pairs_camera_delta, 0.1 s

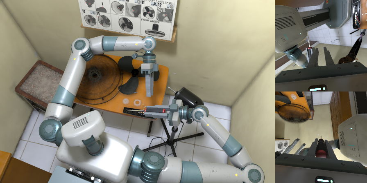R 53 99 1267, -92 -1 39, -27 74 -62, 30. L 63 12 1313, 2 97 25, 36 -24 90, 24. Base. Camera 2259, -3 -44 -90

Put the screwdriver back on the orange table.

R: position x=+0 y=+0 z=+0 grip=-30 | L: position x=-20 y=-1 z=-11 rotation rx=-16.0 ry=+0.6 rz=+4.1 | base forward=+0 left=+0 turn_left=+0.0
